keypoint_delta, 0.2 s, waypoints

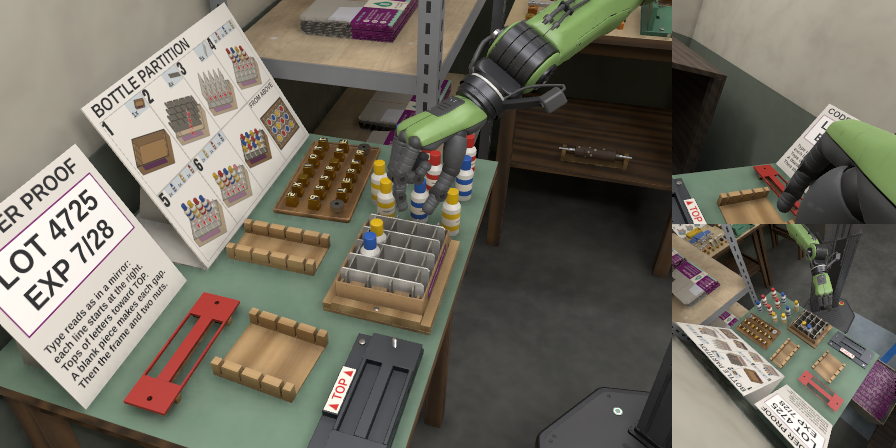R 75 492 659, -26 91 -33, -89 -35 -28, 11, tips 15 28 125, 15 66 125, 6 43 74, -10 40 66. Base. Camera 688, -3 62 78, 100 5 0

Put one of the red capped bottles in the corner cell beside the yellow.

R501500500503502502495499500t500500500i500499500m500500500r500500499 B487501437
